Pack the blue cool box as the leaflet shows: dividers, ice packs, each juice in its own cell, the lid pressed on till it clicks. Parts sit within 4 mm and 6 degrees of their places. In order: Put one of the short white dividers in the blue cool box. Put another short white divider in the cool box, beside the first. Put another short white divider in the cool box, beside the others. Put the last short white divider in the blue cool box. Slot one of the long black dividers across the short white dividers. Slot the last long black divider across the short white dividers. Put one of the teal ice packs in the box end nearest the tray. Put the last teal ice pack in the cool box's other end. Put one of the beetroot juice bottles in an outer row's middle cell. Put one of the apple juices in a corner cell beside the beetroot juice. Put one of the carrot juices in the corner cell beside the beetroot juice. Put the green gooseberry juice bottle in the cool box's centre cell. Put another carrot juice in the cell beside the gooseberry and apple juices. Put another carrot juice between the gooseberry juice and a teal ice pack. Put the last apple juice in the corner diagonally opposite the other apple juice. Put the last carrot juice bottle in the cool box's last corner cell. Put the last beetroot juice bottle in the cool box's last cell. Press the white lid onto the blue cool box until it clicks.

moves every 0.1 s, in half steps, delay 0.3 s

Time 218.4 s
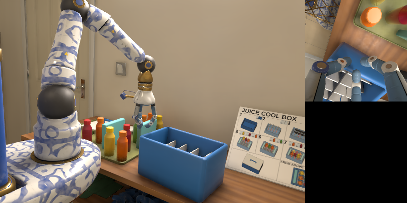C512 R489577493499600499560501580022t500481646i516509646m484510646e427468467

R413500557501496501500e456502496
R413500557e460506497
R413498557501498501500e462508499
R414498555501498501500e460510503
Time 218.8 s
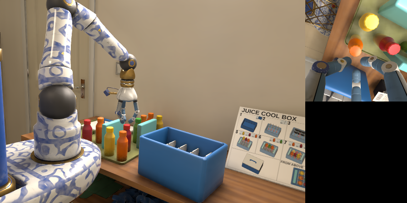C512 R469577506500600499558501581022t500481646i516509646m484510646e416468465

R414500558501498501500e460514506
R413500557501496501500e462516507
R414498555e460518509
R413498557501498501500e462520513
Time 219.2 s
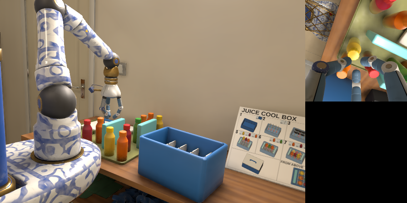C512 R450576519500600499557501582022t500481646i516509646m484510646e406470465

R413500557501498501500e463524514
R413500557501496501500e463526517
R415498557e465528519
R414498555501498501500e466532520
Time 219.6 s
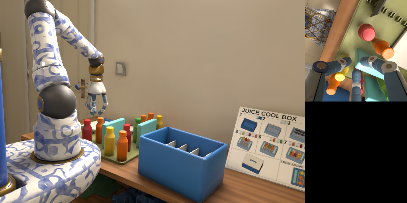C512 R430576531500600499556500583022t500481646i516509646m484510646e397475468

R413500557e468534521
R414500558501496501500e470536524
R415500557e473538527
R418500554501498501500e476540527
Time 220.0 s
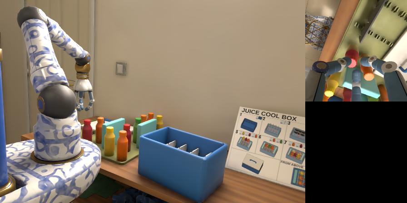C512 R411576544500600499554500584022t500481646i516509646m484510646e389482472

R434500544501498501500e482534524
R453500533e490526518
R477498517
R494498506
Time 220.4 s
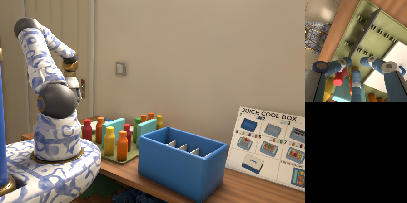C512 R393576556501600499553500585022t500481646i516509646m484510646e383491478

hold
hold
hold
hold
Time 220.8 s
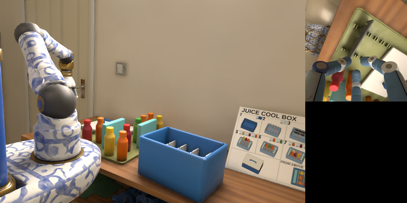C512 R390576558500600500553500585022t500481646i516509646m484510646e383493479

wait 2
R503522500
R501546501
R500562503
R501566501
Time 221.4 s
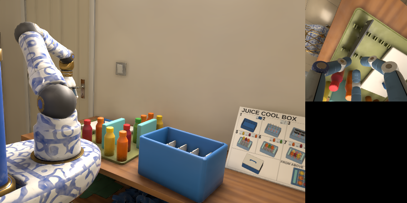C512 R391578558500600500553500585022t500481646i516509646m484510646e382494480

R501560499
R500548500t500502500i499500500m501499500
R500540500t500504498i496498498m504497498e490520507
R501534499t500502500i499499500m501499500
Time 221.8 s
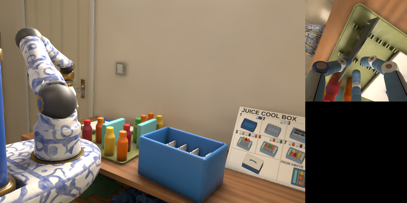C512 R391592559500600500553500585022t500481646i516509646m484510646e381499483

R499520499t500504501i497498501m503498501
R500504497
Rt500504500i496498500m503498500
Rt500506500i495497500m505497500
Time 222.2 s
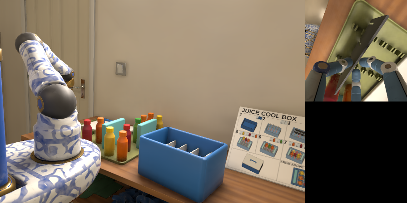C512 R391599558500600500553500585016t500484646i514508646m486508646e380502485

Ri495497500
Rt500500499i499500500m504497500
R500500500t500499499m505497499
Ri501500499m506496499
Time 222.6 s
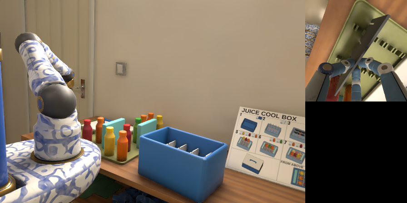C512 R391599558500600500552500585007t500489648i510506647m489507647e380502485

Rt500502499i498498499m503498499
Rt500512494i485491491m514491490
R500488500t500522487i474485480m524485479
R500466500t500527482i470482473m530482471
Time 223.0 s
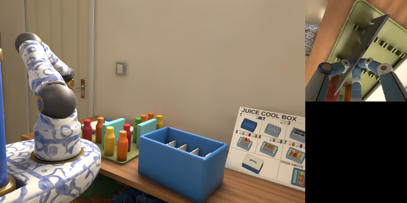C512 R391599558500600500552500585006t500487647i510506647m493505647e380502485

R500442500m529482473
R500424500t500525483
R499412499i472483475e508468480
R500402497e510468479
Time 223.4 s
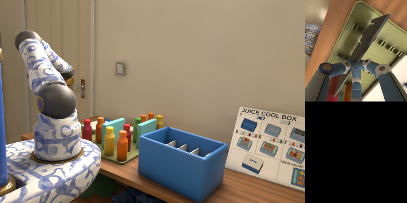C512 R391592558500600500553500585000t500490646i505504645m495504645e381499483

R501396499e515468482
R504394499e520470486
R523410489e523468483
R552436473
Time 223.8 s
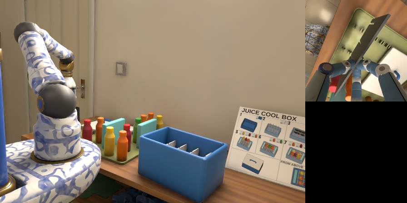C512 R391571558500600501552500585000t500490645i505504645m495504645e383491478

R575462459
R588482452499502499500
R592496450499504499500
R595500450e530468473
